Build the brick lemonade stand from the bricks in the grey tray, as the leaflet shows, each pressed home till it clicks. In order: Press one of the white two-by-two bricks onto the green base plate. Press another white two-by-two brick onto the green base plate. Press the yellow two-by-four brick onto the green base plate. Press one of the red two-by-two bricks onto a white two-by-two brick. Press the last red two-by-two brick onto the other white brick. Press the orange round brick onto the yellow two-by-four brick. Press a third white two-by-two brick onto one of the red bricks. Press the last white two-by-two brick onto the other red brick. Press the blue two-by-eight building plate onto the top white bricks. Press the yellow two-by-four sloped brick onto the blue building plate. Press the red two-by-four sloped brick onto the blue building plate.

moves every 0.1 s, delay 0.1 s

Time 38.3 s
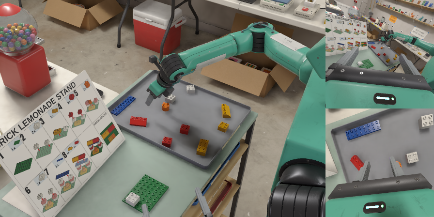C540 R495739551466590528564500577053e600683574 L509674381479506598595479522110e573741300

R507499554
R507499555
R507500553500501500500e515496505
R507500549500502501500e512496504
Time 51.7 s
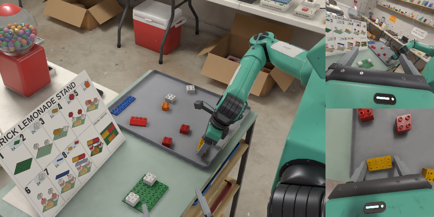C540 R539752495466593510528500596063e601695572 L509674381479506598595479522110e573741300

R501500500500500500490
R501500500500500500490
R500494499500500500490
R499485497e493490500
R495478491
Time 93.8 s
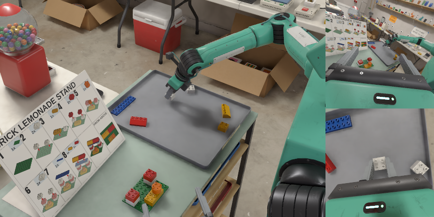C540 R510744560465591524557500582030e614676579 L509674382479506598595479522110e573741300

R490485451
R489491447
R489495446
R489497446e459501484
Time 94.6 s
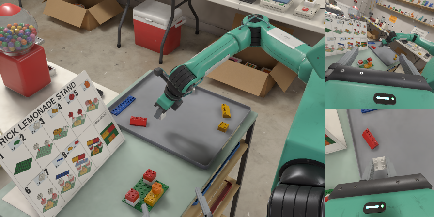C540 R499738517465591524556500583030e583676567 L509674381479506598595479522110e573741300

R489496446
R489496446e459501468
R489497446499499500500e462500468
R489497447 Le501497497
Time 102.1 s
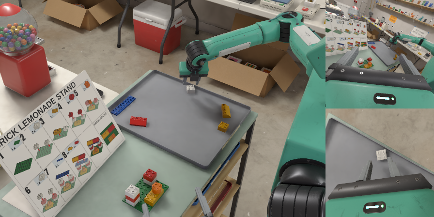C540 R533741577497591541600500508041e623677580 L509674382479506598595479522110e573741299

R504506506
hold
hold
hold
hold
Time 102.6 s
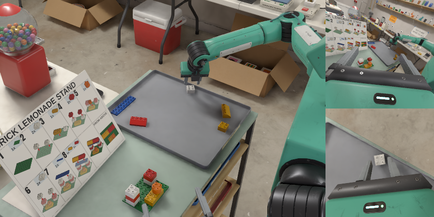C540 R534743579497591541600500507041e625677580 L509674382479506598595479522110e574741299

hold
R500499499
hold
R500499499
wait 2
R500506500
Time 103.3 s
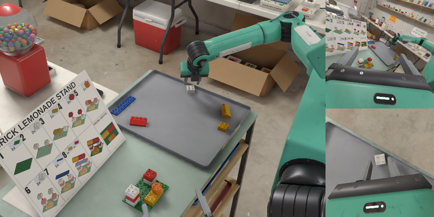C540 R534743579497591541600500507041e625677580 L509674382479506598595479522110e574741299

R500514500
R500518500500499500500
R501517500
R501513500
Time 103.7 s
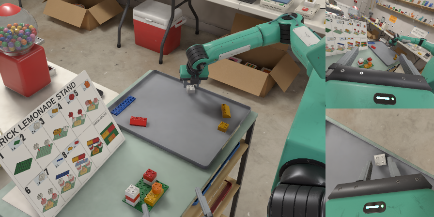C540 R534749579497591541600500508041e624679580 L509674382479506598595479522110e574741299

R501509500
hold
hold
R501499499
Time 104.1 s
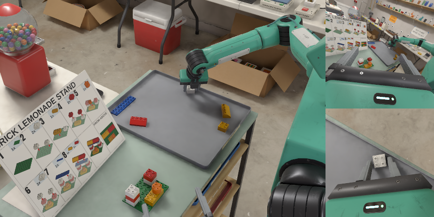C540 R534752579496591541600500508041e624680580 L509674382479506598595479522110e574741299

hold
hold
hold
R500499500500500500460
hold
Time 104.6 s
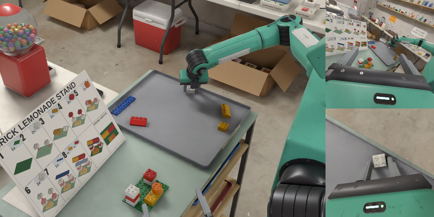C540 R534753579496591541600500508039e624680580 L509674382479506598595479522110e574741299

hold
hold
R501493498
R500483496
R497475487500498500500
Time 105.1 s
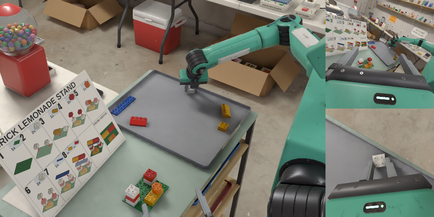C540 R534751579496591541600500509030e624679580 L509674382479506598595479522110e574741299

R493471474500495500500
R489474460500493500500e481491498
R486482450500491500500
R484490446500490499500
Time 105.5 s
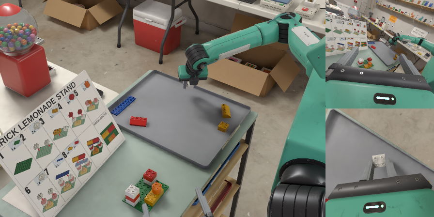C540 R530741569494591540599501514030e620677580 L509674382479506598595479522110e574741299

R483494444500488499500
R484496444500488500500
R484497443500487501500e464501489
R484497443500486500500
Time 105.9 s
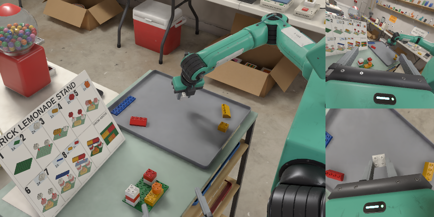C540 R523738547488591539595500530030e607678577 L509674382479506598595479522110e573741299

R483496444500486500500
R484497444499486500500
R484496444499486500500
R484496444500486500500e460499478
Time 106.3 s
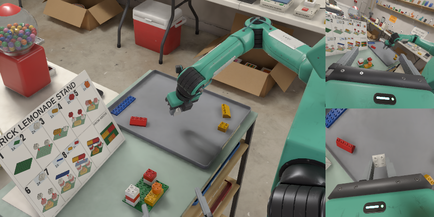C540 R515737523480591536588500548030e590679571 L509674381479506598595479522110e574740299

R483497443500486500500e459497475
R483497443500486501500
R484496444499486501500
R485496444499487500500
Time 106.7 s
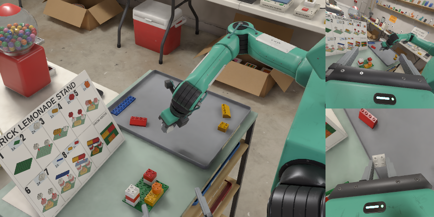C540 R508736500474591532576499565030e573678560 L509674381479506598595479522110e573741299

R485496444499488500500
R485497445500489500500
R485498447500490501500
R487500453500491501500e474501465
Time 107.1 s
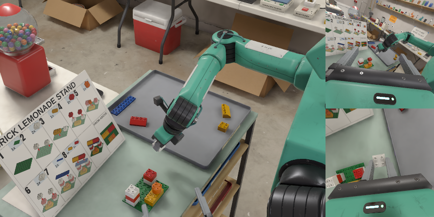C540 R500735474469591526562499578030e555680542 L509674381479506598595479522110e574741299

R490502461499493501500e480501470
R493505470499495500500e485501476
R496508481e491505484
R498508490
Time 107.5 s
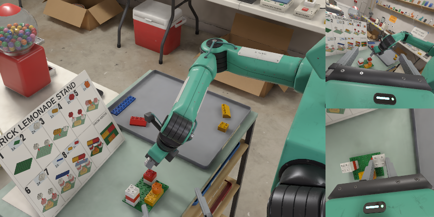C540 R495737458466591523555500584030e548680532 L509674381479506598595479522110e574740299

hold
hold
hold
hold
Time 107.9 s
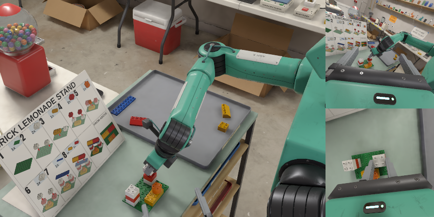C540 R494738457466591522555500584030e548681531 L509674381479506598595479522110e574740299

R501499501500499500500
R501500501
R501503501
R502506500
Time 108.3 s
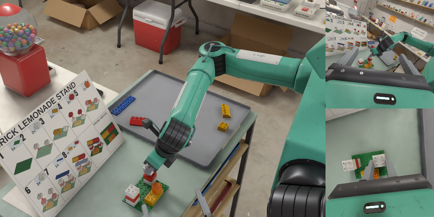C540 R494739457466591522554500584030e548682531 L509674381479506598595479522110e574740299

R502506500
R501504500
hold
R501501501
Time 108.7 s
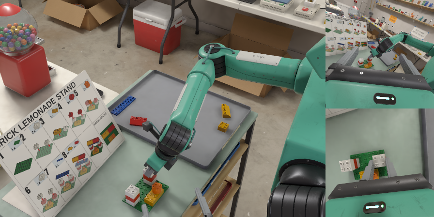C540 R494741457466591522554500584030e548683531 L509674381479506598595479522110e574740299

R501501501
R501502501
R501502501500501500500
hold
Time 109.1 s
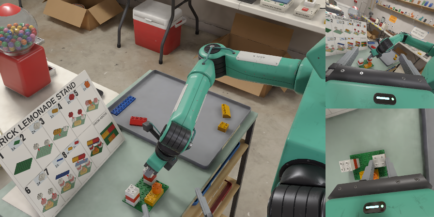C540 R494741457465591523554500584030e548683531 L509674381479506598595479522110e574740299

hold
R501501501
R501500501
R502500501500501500500
hold
R502500501
hold
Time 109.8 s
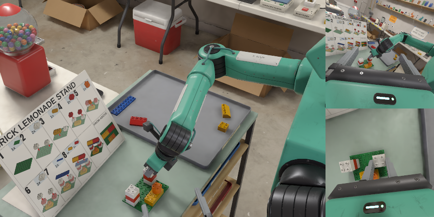C540 R494741457466591523555500583030e548683531 L509674381479506598595479522110e574740299

R501500501
R501501500
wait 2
R501503501
R501505501
R501506501
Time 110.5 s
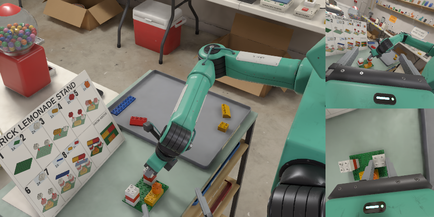C540 R494742457465591523555500583030e548683531 L509674381479506598595479522110e574740299

R501508501
R501508501
R501509501
hold
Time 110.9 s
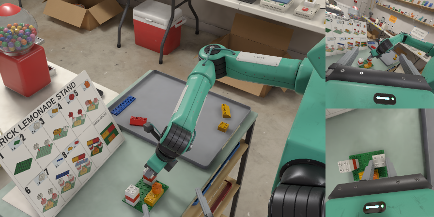C540 R494742457465591523555500583030e548684531 L509674381479506598595479522110e574740299

hold
R501504501500500500514
R501500501
R501499501
R502496500
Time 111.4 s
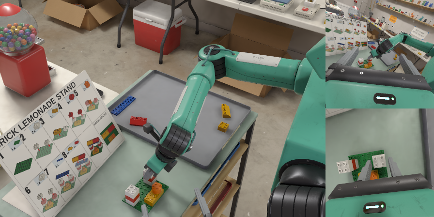C540 R494743457465591523555500583044e548684531 L508674381479506598595478522110e574740299

R502497500
hold
hold
hold
hold
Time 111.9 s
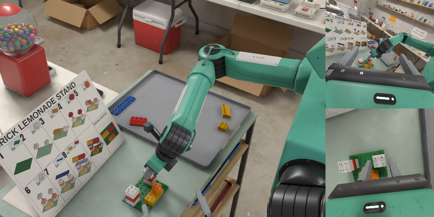C540 R494742457465591523555500583044e548684531 L509674381479506598595479522110e574740299

hold
R502499501
hold
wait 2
R501489502
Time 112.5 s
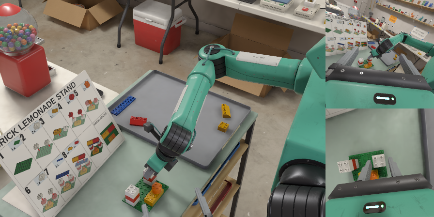C540 R495742457465591523555500583044e548684531 L509674381479506598595479522110e574740299

R501479505
R500471516
R498471528
R496479542
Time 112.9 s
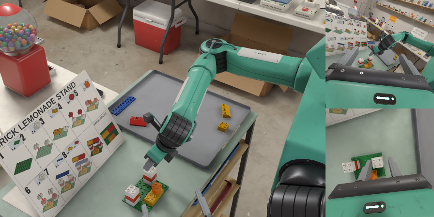C540 R494732463465591523555500583044e551678536 L509674381479506598595479522110e574740299

R495490550500500501500
R494499555e528495536
R494504555501500501497e528495533
R494506554
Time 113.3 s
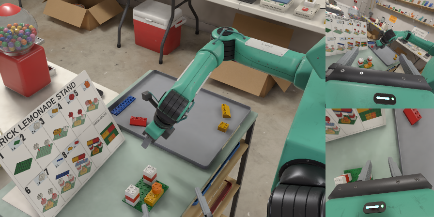C540 R492731485465591523555500583043e562675550 L509674381479506598595479522110e573741299

R494507554501501501500
R491507554
R489507553501500502500
R485506552
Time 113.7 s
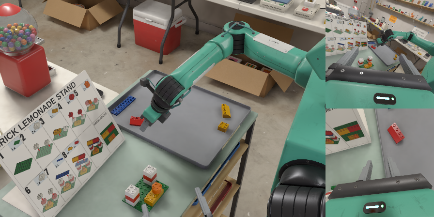C540 R488734507464590525556500583041e573676560 L509674381479506598595479522110e573741299

R482506552
R479506551500501501500e510500507
R476507549501501502500
R473506547
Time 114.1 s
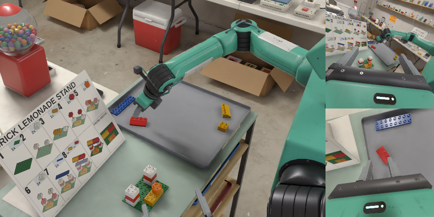C540 R479737528463589525556500583041e578677564 L509674381479506598595479522110e574740299

R472507545
R472507542
R474508539500500502500
R478508533
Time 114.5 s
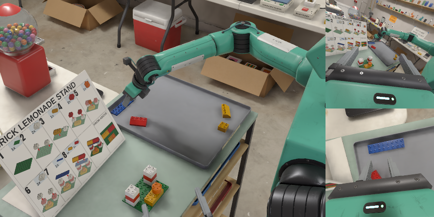C540 R468741547462589526556500583041e577679563 L509674381479506598595479522110e574741299

R482508527501501501500
R488509518
R493510511
R497506505500500501500
